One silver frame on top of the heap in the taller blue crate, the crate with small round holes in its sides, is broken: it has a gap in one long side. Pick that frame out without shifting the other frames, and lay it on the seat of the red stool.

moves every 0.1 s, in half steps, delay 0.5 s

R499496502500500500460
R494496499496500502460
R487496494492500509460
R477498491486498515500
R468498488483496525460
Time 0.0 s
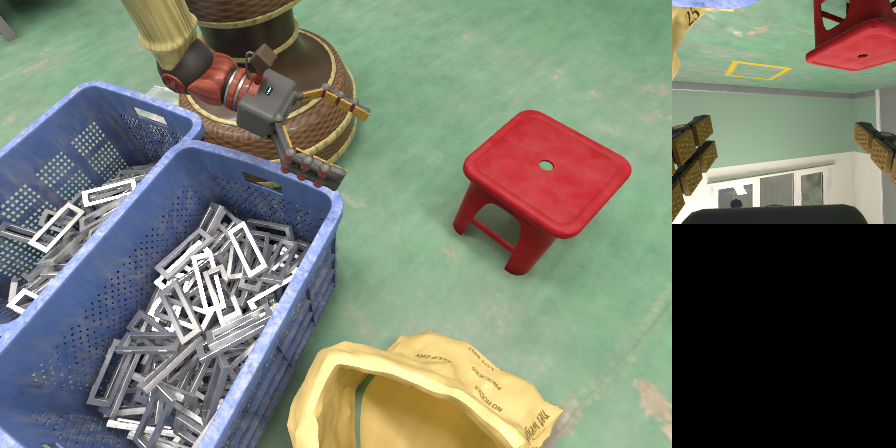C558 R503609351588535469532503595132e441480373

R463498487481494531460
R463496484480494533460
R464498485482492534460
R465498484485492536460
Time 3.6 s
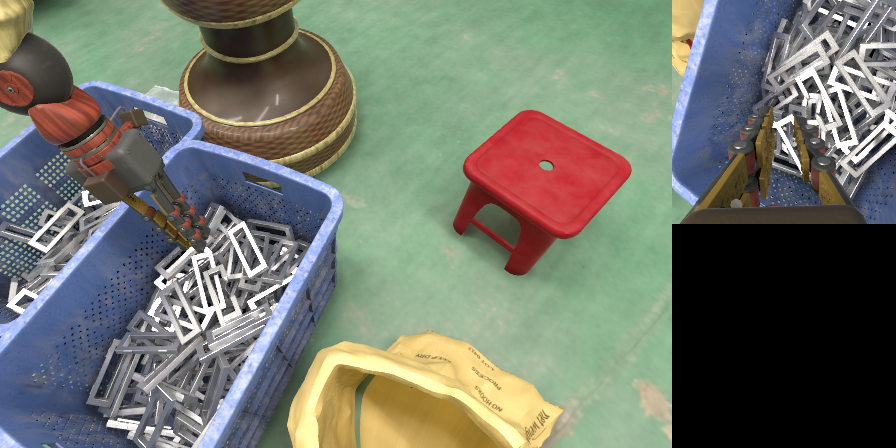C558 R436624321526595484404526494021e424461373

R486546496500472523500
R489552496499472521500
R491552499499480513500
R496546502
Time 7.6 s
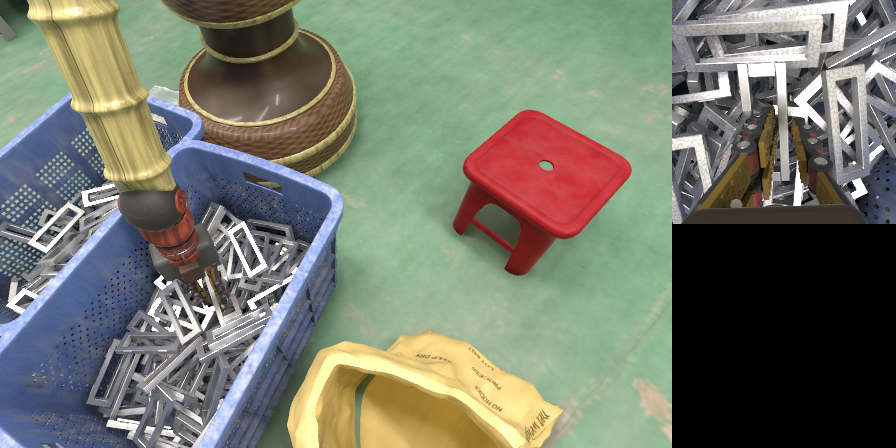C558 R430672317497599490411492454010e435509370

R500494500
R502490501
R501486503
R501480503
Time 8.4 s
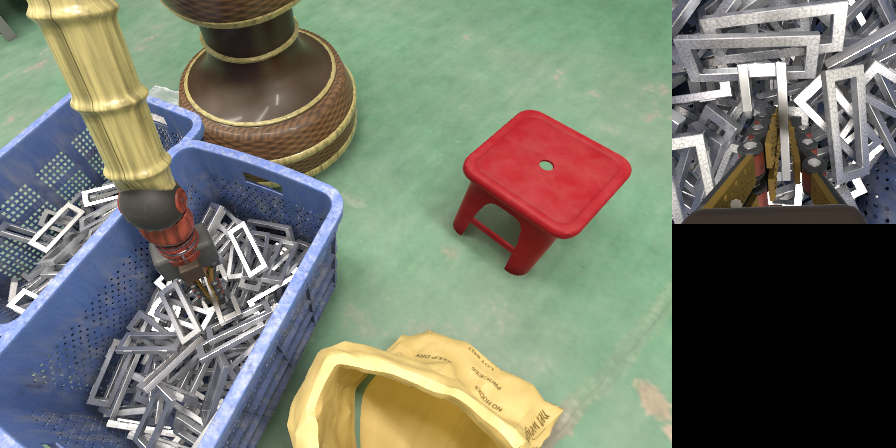C558 R430671317497599490411492454009e435508370

R501420503
R500420500
R499438502
R499466502
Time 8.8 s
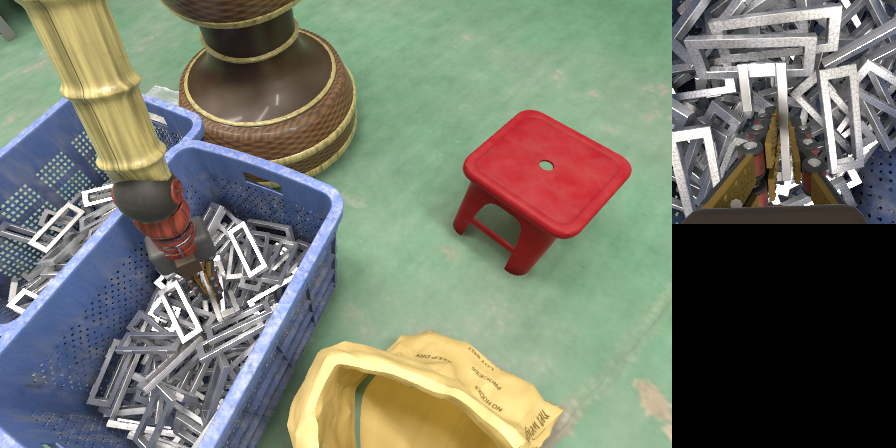C558 R430665318497599489411492454009e435501369

R500486500
hold
R501494498
hold
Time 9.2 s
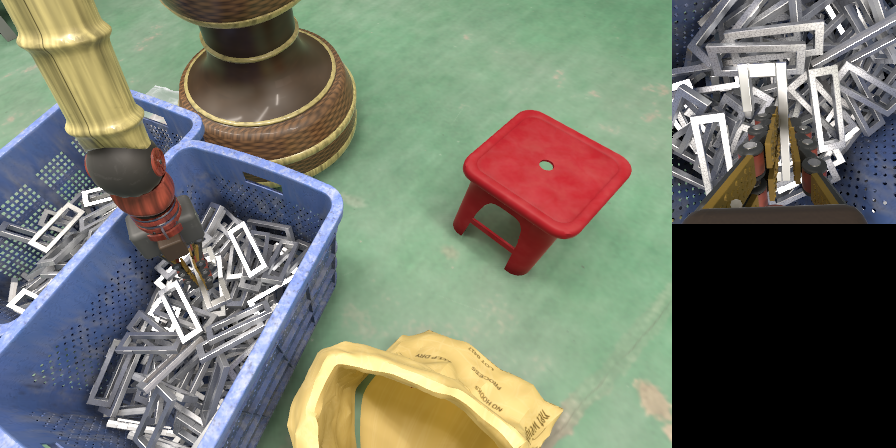C558 R430651318497599489411492454009e435486367

hold
hold
R500494500
hold
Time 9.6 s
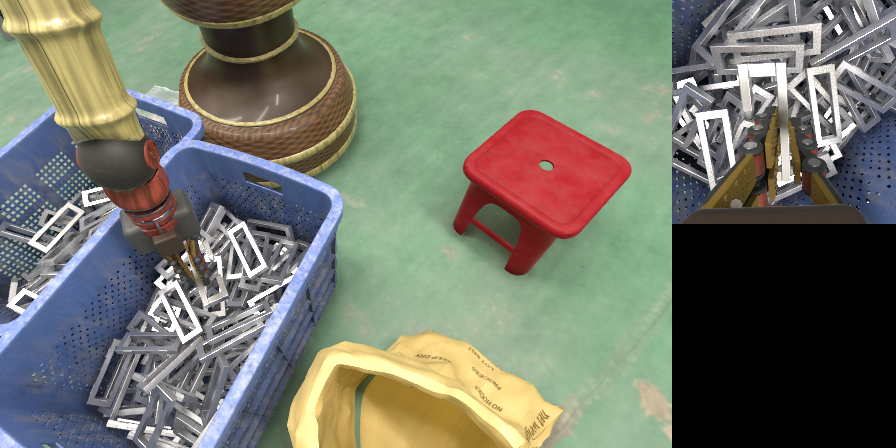C558 R430649318497599490411492454009e435485367

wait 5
R500476500
R502452501e498458487
R504422500498502499500
R510404511499502497500
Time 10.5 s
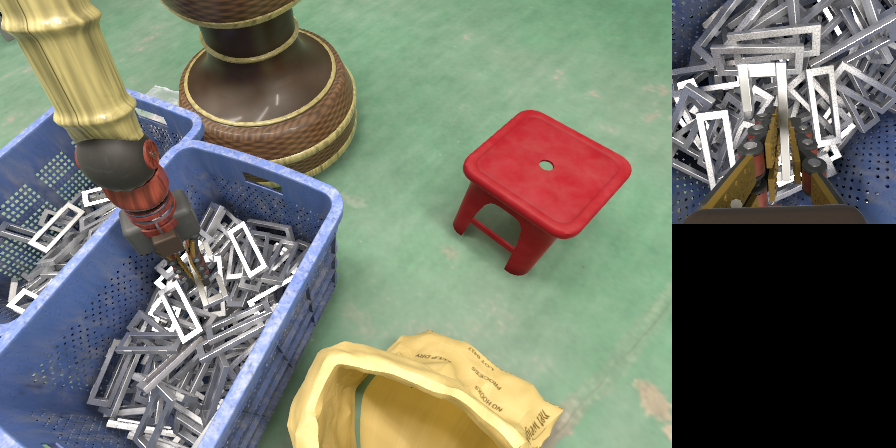C558 R430649318497599490411492454009e435484367

R523392509493502496500
R535398512490504497500
R544420517490506497500
R546442516490506497500
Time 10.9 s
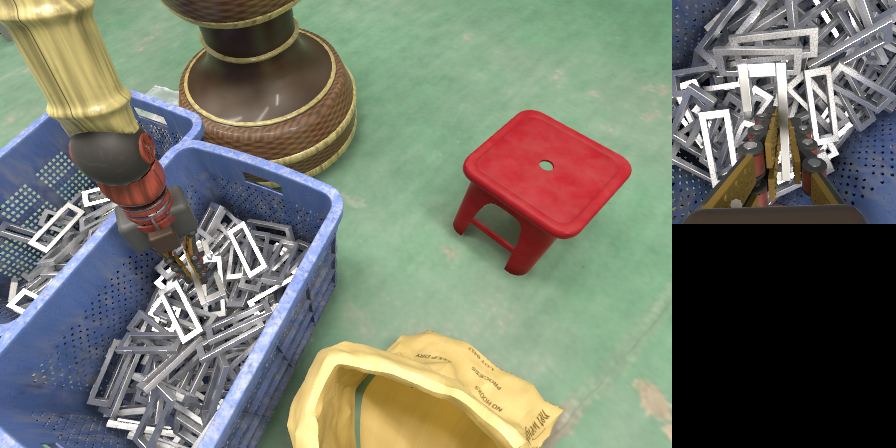C558 R430645317497599489411492454009e435480366

R545456515490504497500
R560458520486504496500
R582462526481506493500
R600470532480506490500
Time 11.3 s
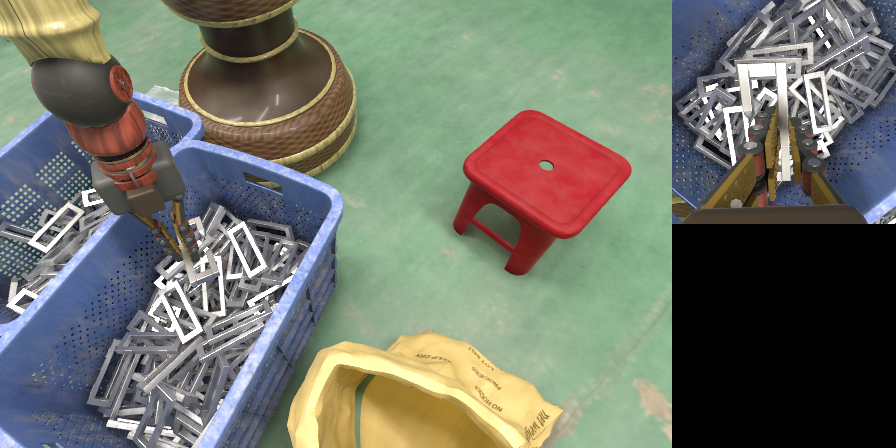C558 R435625319499599484410492457009e437458367

R606484534479506488500
R606494534480506486500
R605500535482506484500
R605500535484506483500
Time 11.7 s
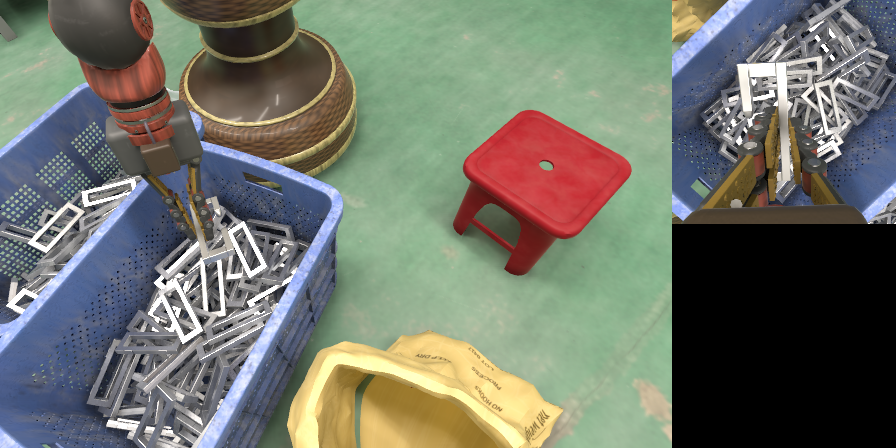C558 R445615323500597476408491461009e444447370

R607500536486506480500
R608500535491504480500
R606502534497504482500
R605502535503504483500
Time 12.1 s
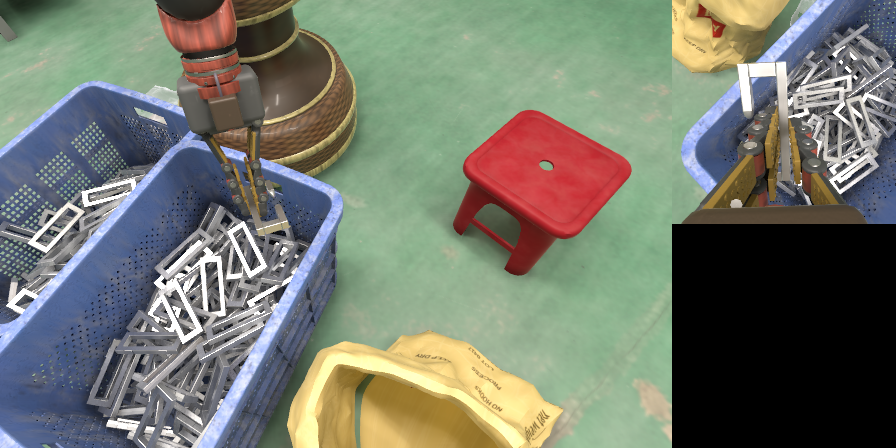C558 R466611330506592462406492467009e460444373

R605500535506504483500
R605500535508506484500
R605500535507506485500
R604502537508504486500
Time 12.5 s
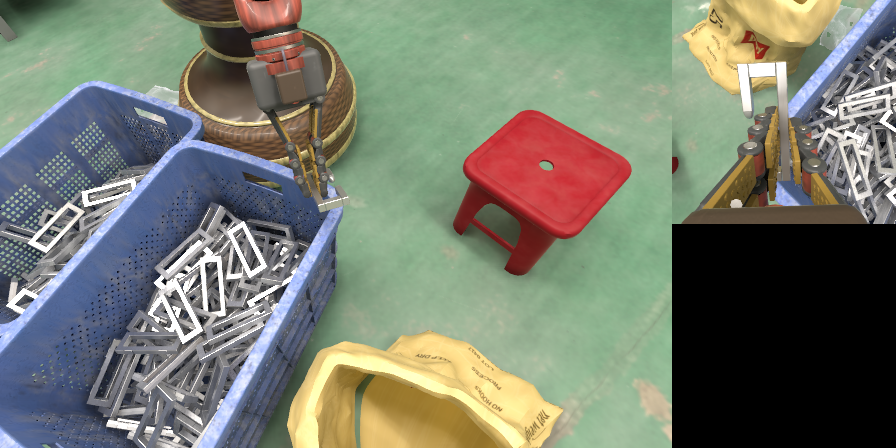C558 R489612337515587453404501472009e476447376

R604502537508504486500
R605500535512504488500
R604500537516506493500
R603500534520506498500
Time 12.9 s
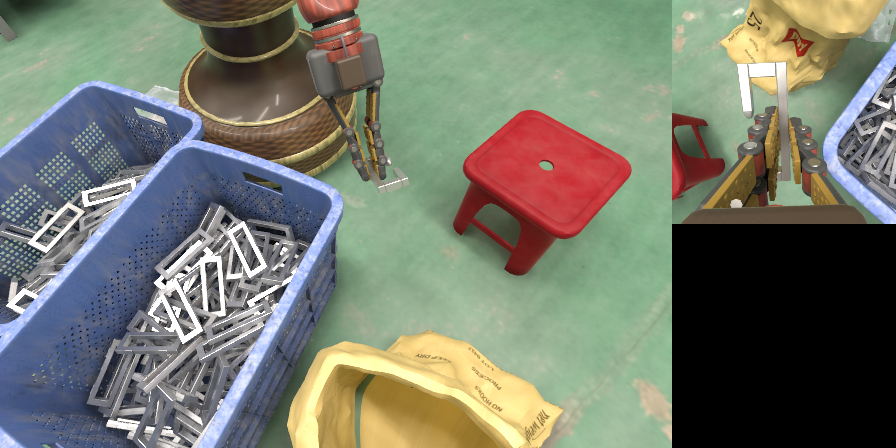C558 R511613345523586455404513476009e492449382

R602502536522506502500
R602502536523506505500
R602502536524506507500
R603504534525506508500
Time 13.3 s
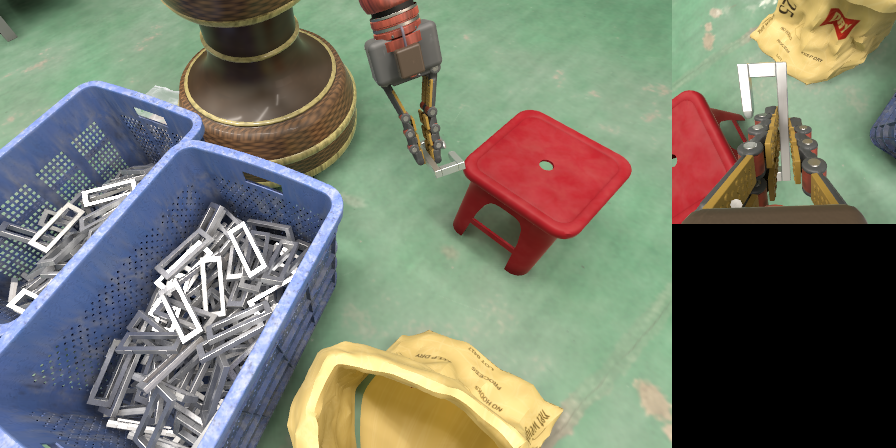C558 R536614354529587460404523482009e509449393

R600508535523508512500
R599514534521508515500
R600520535518508516500
R596532535518508513500
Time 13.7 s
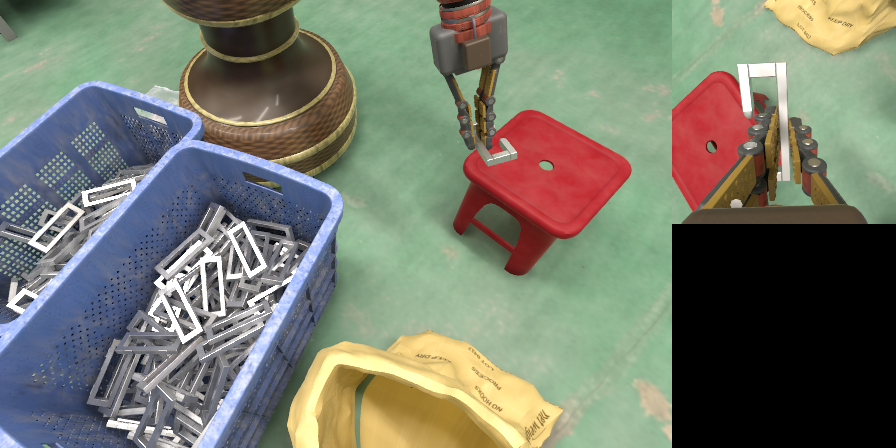C558 R558615362524593474403522490009e521450402

R588544532513508513500
R575558527510506511500
R559570522508506507500
R536568515505504503500
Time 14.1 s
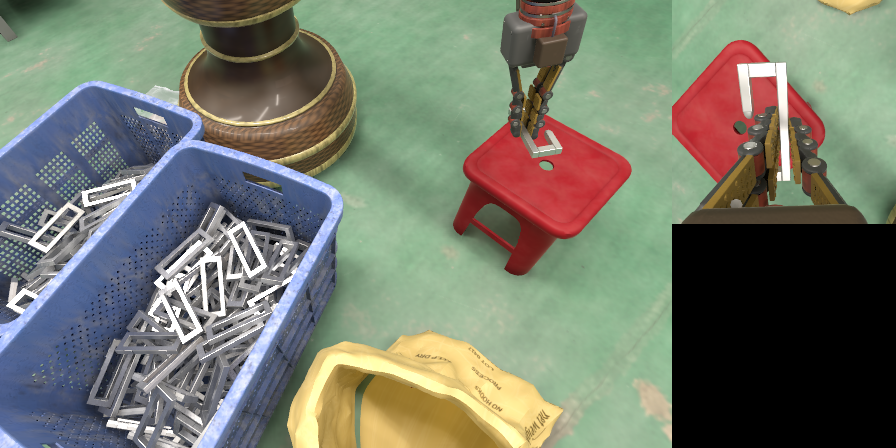C558 R579618369512599489401512499009e531461410

R516554505
R504532500
hold
hold
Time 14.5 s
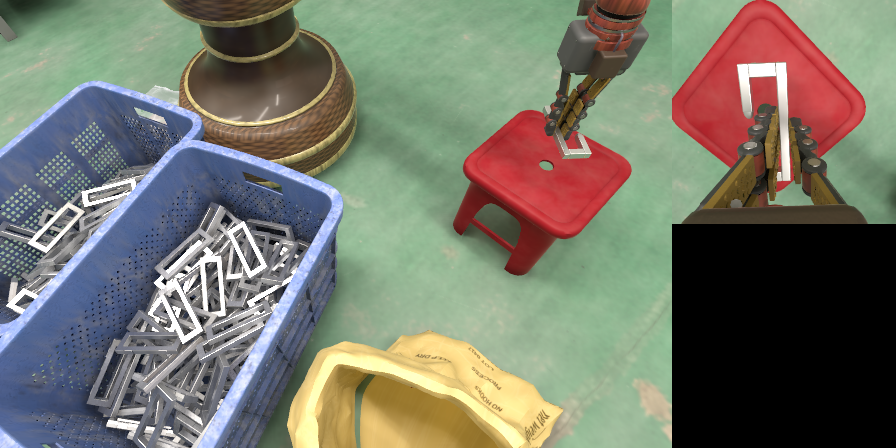C558 R596627375502600497400502504009e537478415

hold
hold
hold
hold
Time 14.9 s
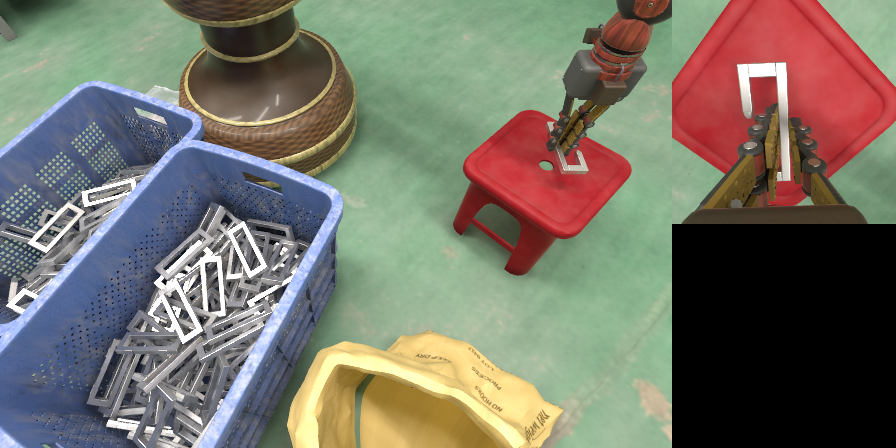C558 R601640377500600500400500506009e537497418

R497496501
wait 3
R497514501502500501500
R497534501
R495546501
R498536499
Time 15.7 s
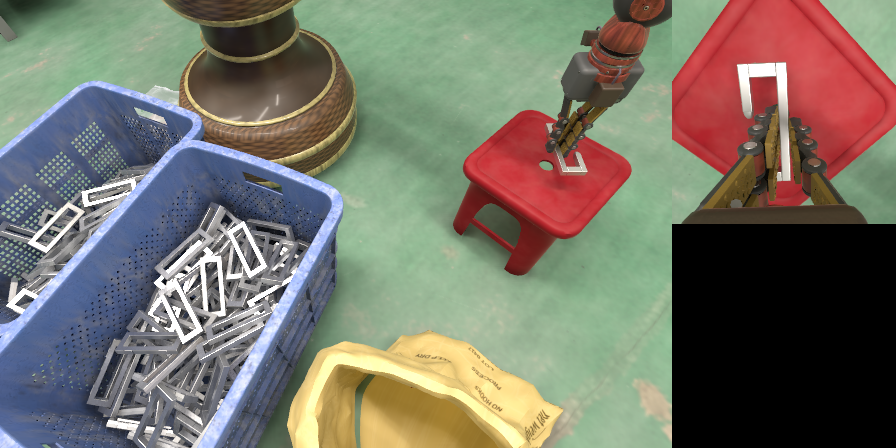C558 R601640377501600499400501506009e537497418

R497524501
R496516502
R499508502
R499504502
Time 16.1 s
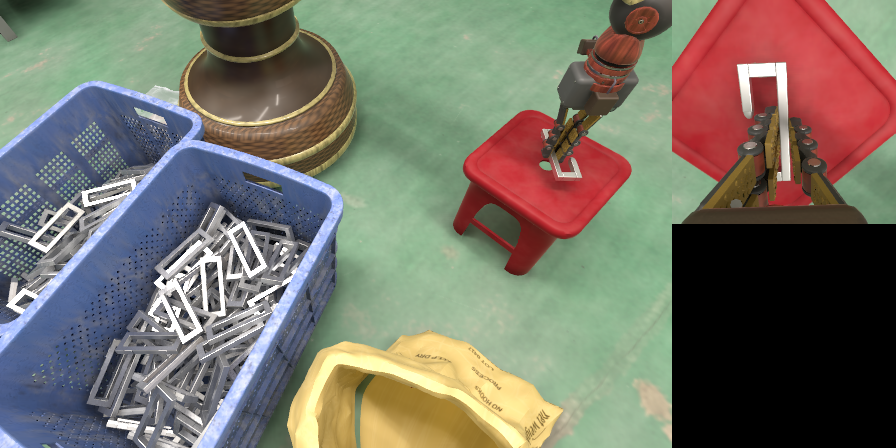C558 R601646377499600501400499506009e536504419

hold
hold
R496498502499500502512
hold
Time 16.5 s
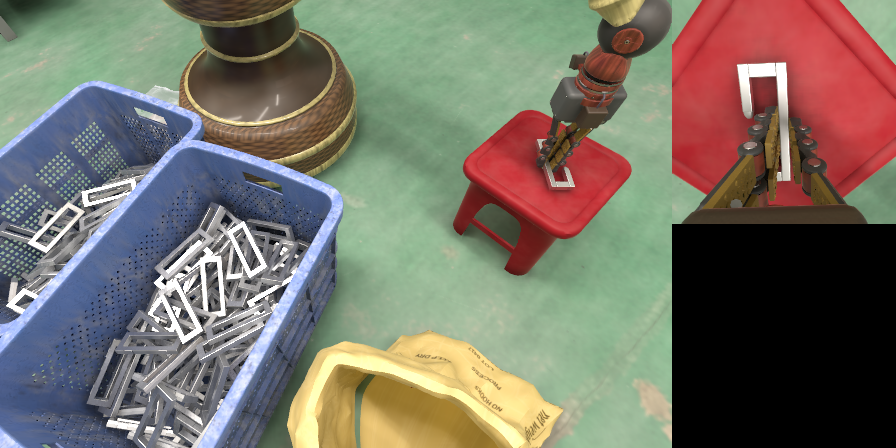C558 R601652377500600500400500506009e534513420

R496488502
R496474502498500499500
R497454501
R496446502
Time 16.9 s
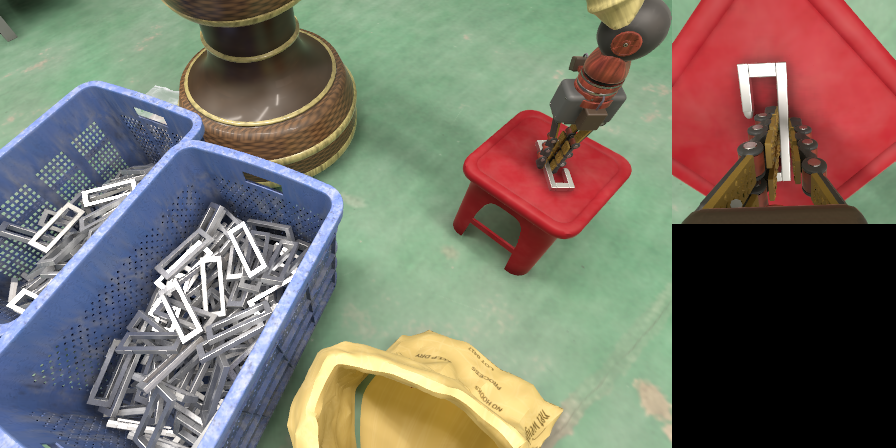C558 R601652377500600501400500506009e533515420

R497452501
R499466502
R497482501
hold
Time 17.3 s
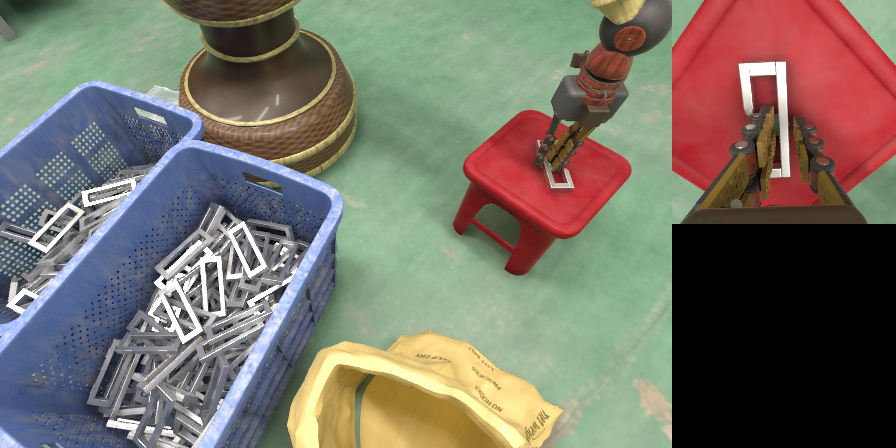C558 R601650377500600500400500506021e534512420

hold
hold
R489478498500500500497
R479456496
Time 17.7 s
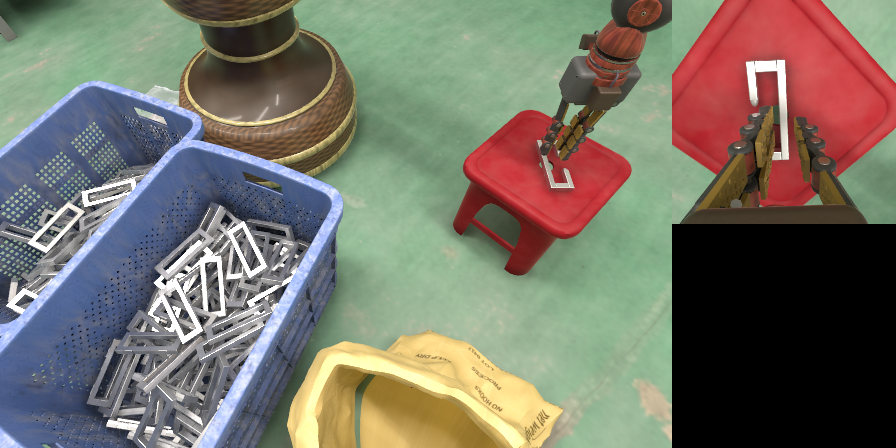C558 R601642377500600500400500506021e537500418

R468430490498498496500
R458416489495498492500
R444410485491498488500
R434414481489498487500
R420428477488498486500
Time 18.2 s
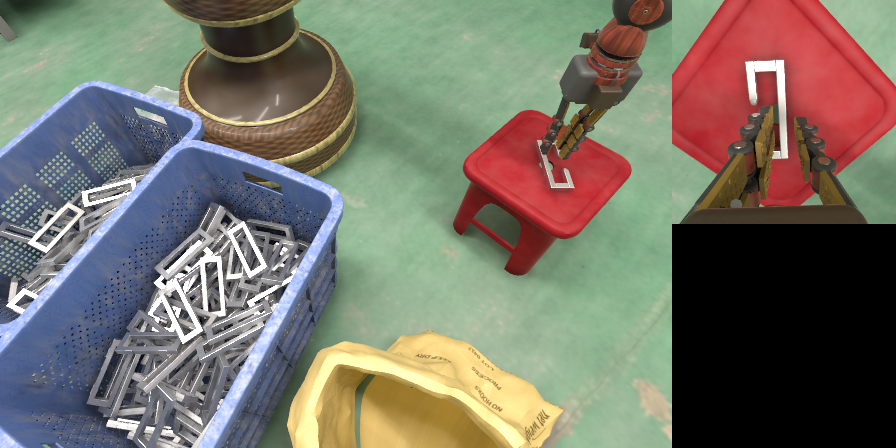C558 R600641377500600500400500506021e537497418

R413444473486496485500
R405464471483496485500
R405478471482498484500
R401490471480498486500
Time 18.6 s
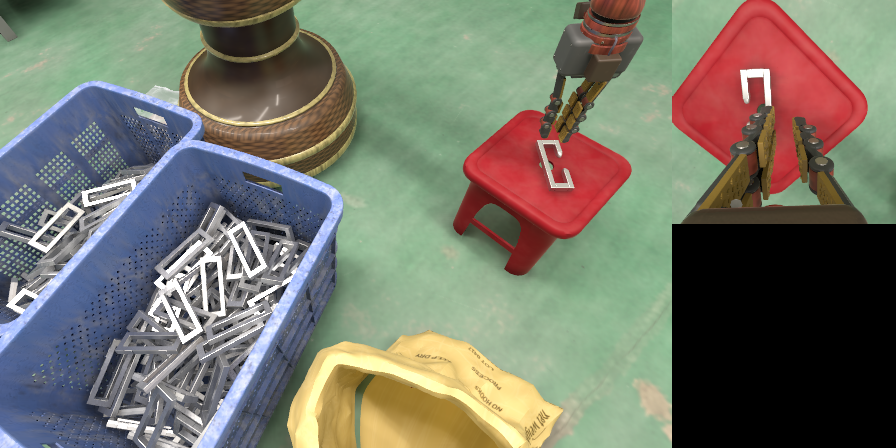C558 R592625375506600496400506505018e535472414

R398494468478498487500
R392496465477498491500
R393496468478498494500
R394498466479498496500
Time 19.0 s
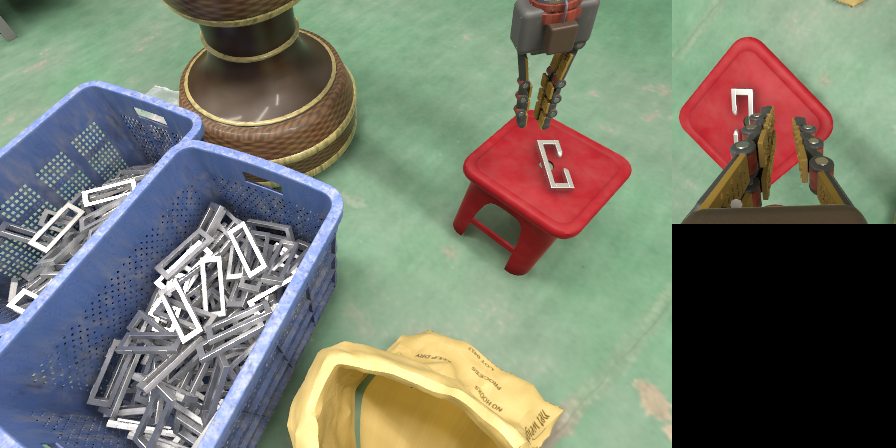C558 R572613368520597483402520501018e524449407

R394498466481500500500
R395498469485500505500
R395496469490500508500
R395498469493500512500
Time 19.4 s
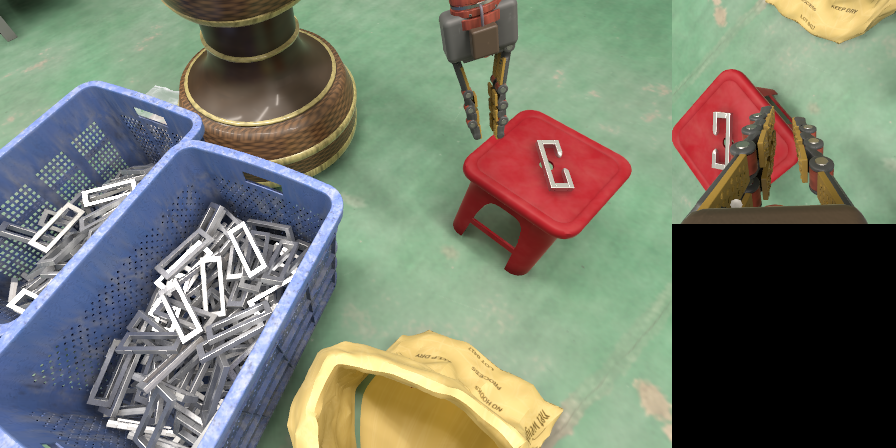C558 R550612361529591469404529495018e513447399

R396496467493500512500
R397498470494500513500
R395498472494500513500
R397498470494500513500
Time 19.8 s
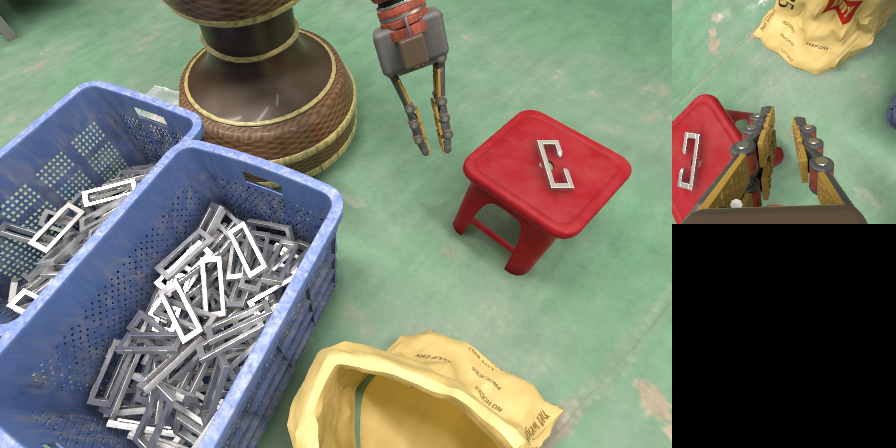C558 R531612355529587459405528491018e504448392

R395496469494500513500
R395496469501502514500
R395496472507502516500
R397498470513500517500
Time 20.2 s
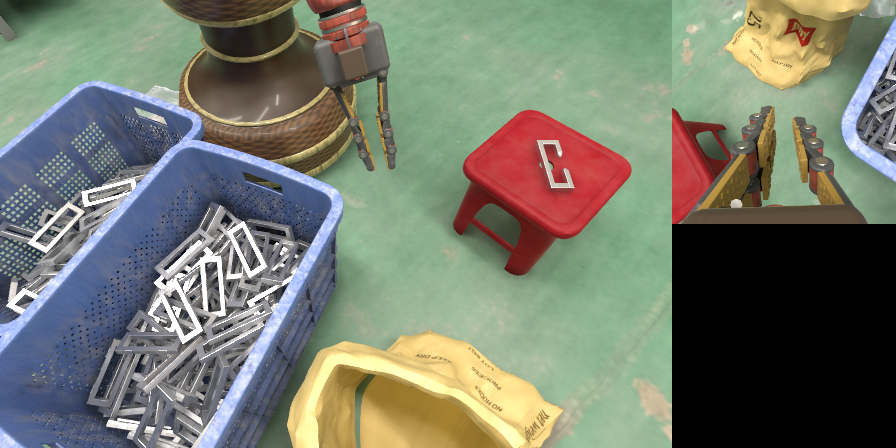C558 R506612347522587455402519489018e486448383

R395500472518498516500
R395506472522498513500
R398512471525500513500
R399522474526500511500
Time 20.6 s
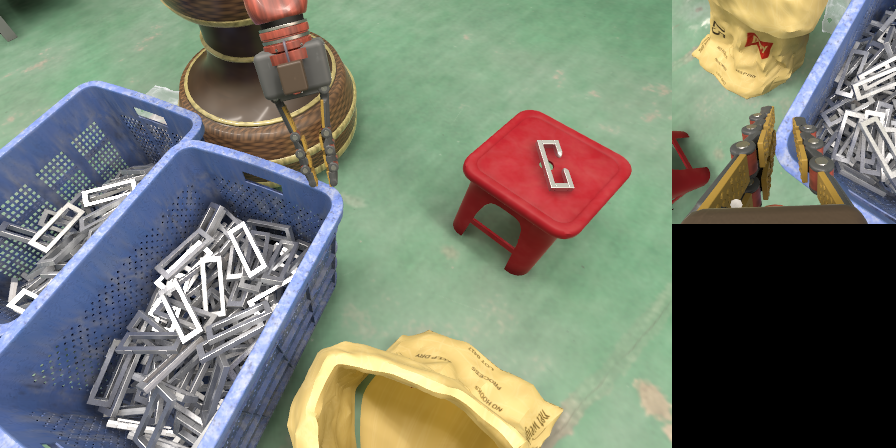C558 R484612340514588454401510489018e470446378

R406530474527498509500
R423536481523498509500
R439536484519498511500
R446534486516500512500
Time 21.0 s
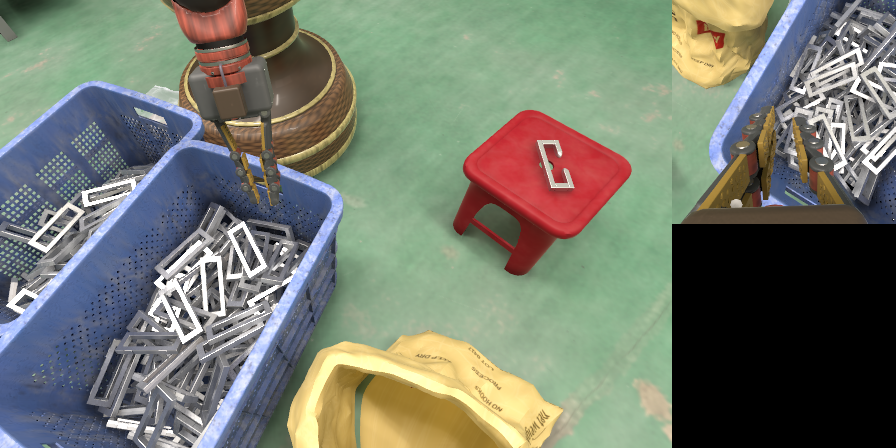C558 R464613334507593465401502488018e457445375

R448544482517500518500
R447564484522500522500
R449584488521500527500
R457594490519498526500
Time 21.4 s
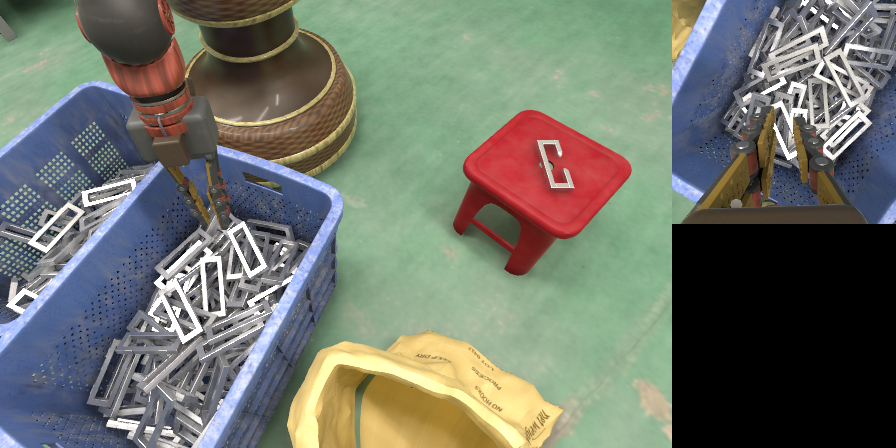C558 R445620329500599483401498486018e445451371

R471598494515498521500
R483596494507500511500e507640519
R492584498e502618527
R497562501
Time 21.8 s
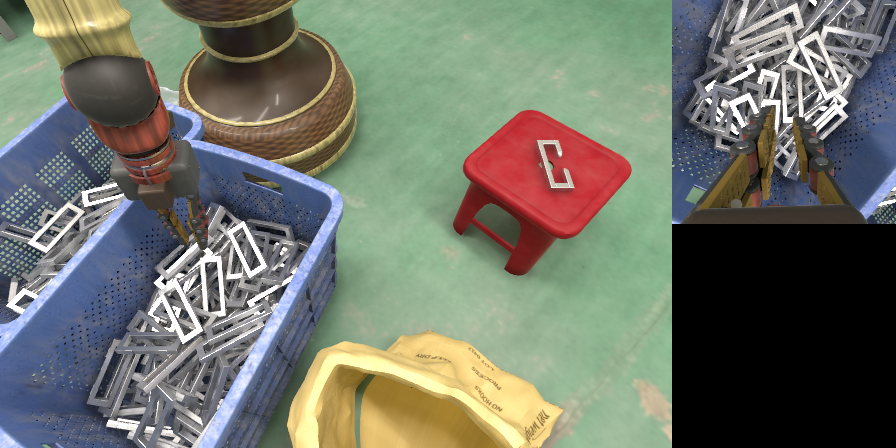C558 R434631326489599497402489485018e442466369

R502536501
R503512499
hold
R502496501500500500500
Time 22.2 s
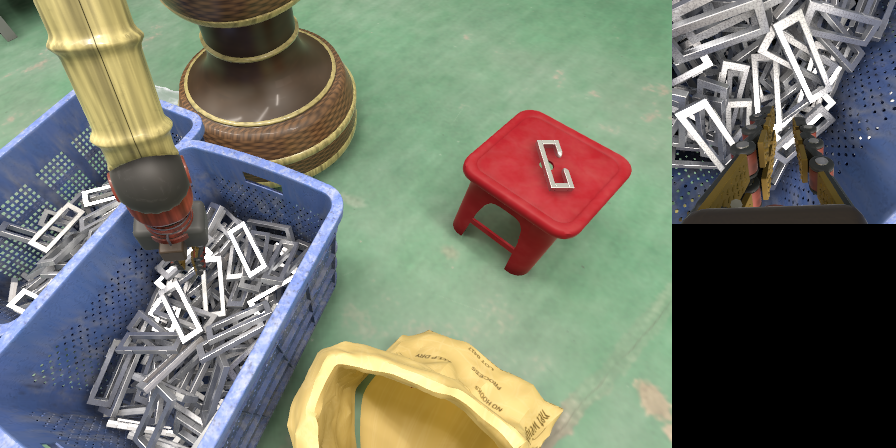C558 R426652324476596510404477482018e443493369

hold
R500496500
R499508502
R495524501500498500500
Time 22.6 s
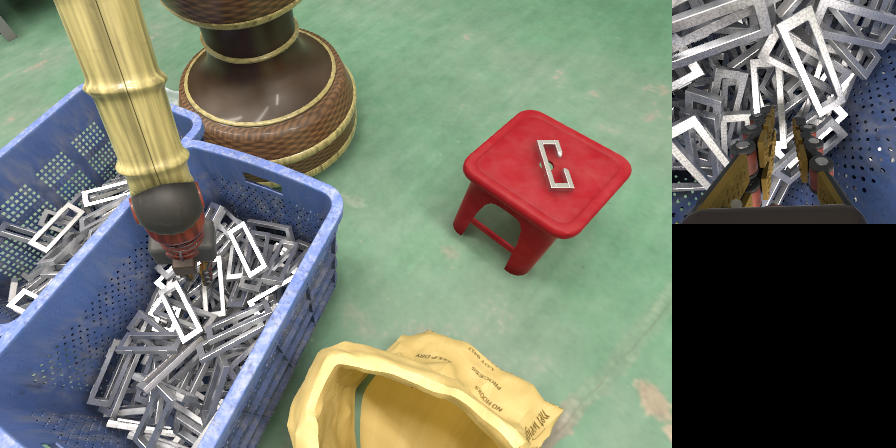C558 R426661324475596509404477483018e443504372

R491544504503498499500
R487556506503498499500
R487554506501498498500
R490542505
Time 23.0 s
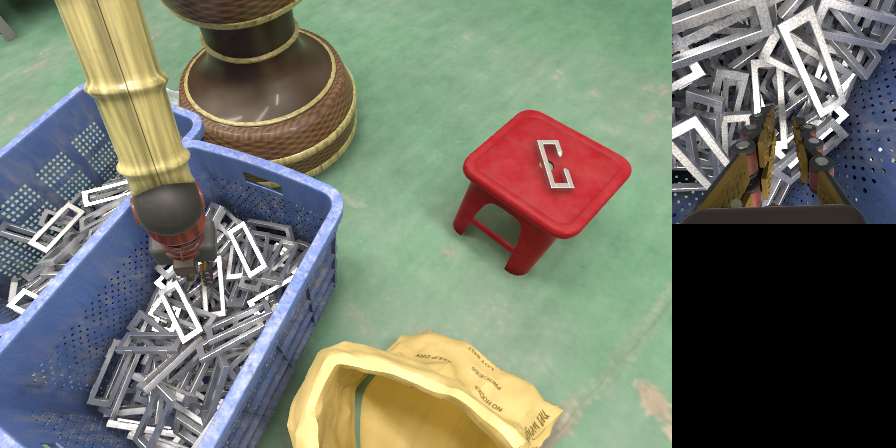C558 R426661323475596509404477483018e443505372

R492528502
R495516501
R497510505
R498506503
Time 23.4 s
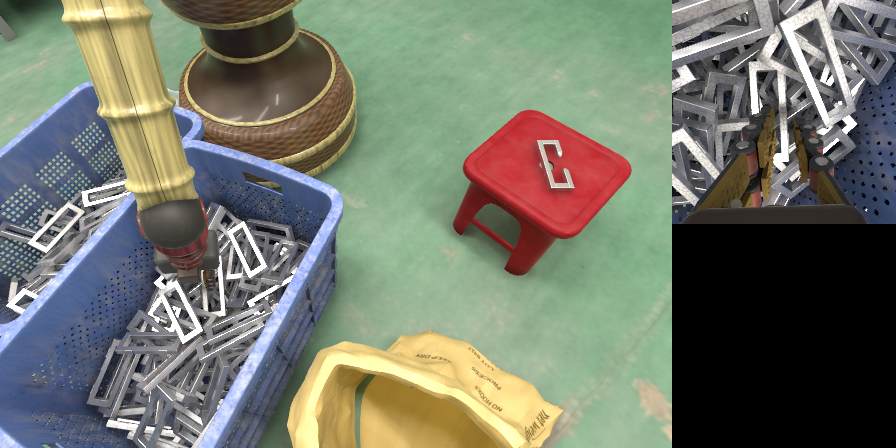C558 R424670324475596511404478481018e442515374

R499502502
hold
hold
R500496500500500500482
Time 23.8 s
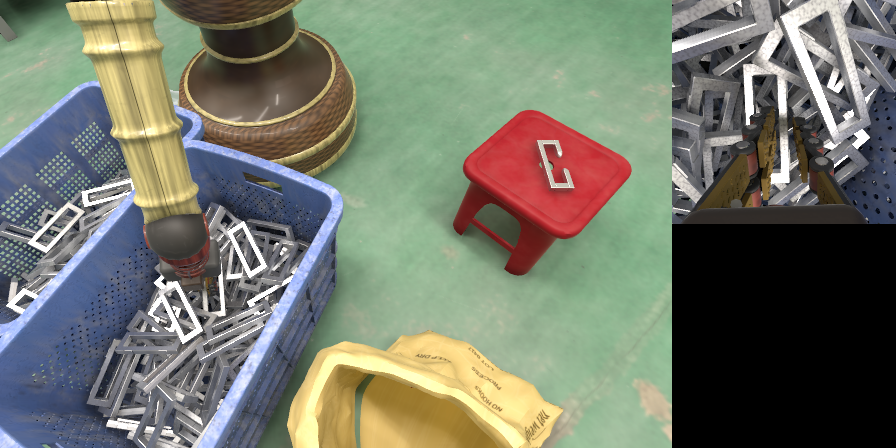C558 R422677324476596511404478481018e441525377

hold
hold
hold
hold
hold
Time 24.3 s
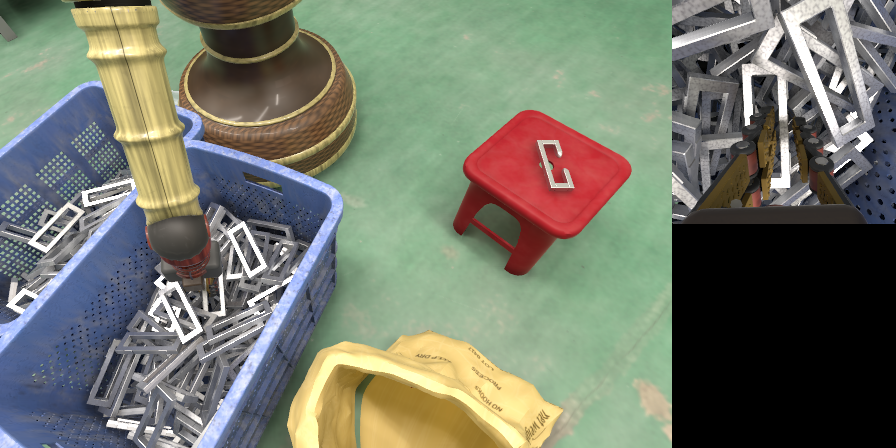C558 R422679325476596511404478481018e440526377

hold
hold
R500494504
R499492509
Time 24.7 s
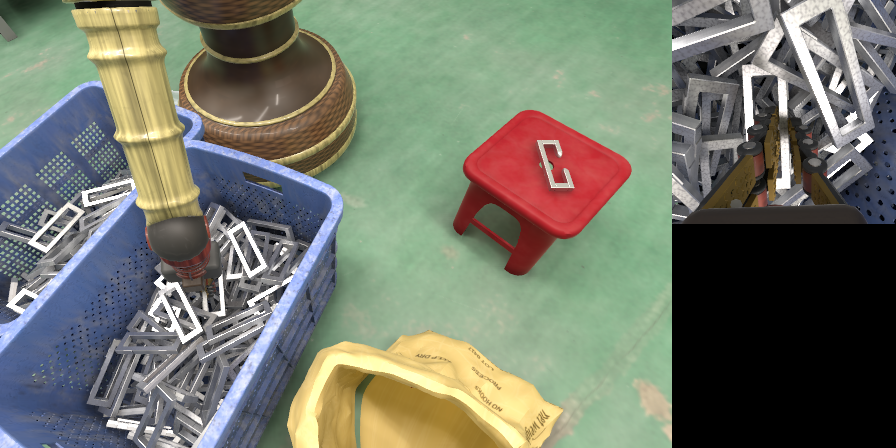C558 R422679324476596511404478481010e440527378

R499490513
R499488518
R499486521
R499486521
